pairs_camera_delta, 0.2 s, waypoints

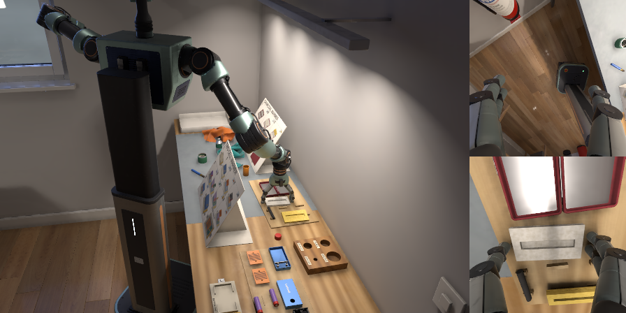R 199 201 1780, -1 87 49, 99 -6 13, 121, tips 0 -69 146, 12 68 146, -12 68 146. L -578 -326 1988, -1 88 48, 93 18 -31, 126, tips 0 75 145, 12 -74 147, -12 -74 147. Base. Camera 1061, 1 -87 -49

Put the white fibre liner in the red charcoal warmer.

R: position x=+0 y=+2 z=+1 rotation rx=+0.0 ry=+0.0 rz=-0.1 thumb thumb_x=+0 thumb_y=+0 thumb_z=+0 index index_x=+0 index_y=+0 index_z=+0 middle middle_x=+0 middle_y=+0 middle_z=+0 | L: position x=+0 y=+0 z=+0 rotation rx=+0.1 ry=+0.0 rz=+0.0 | base forward=+0 left=+0 turn_left=+0.0
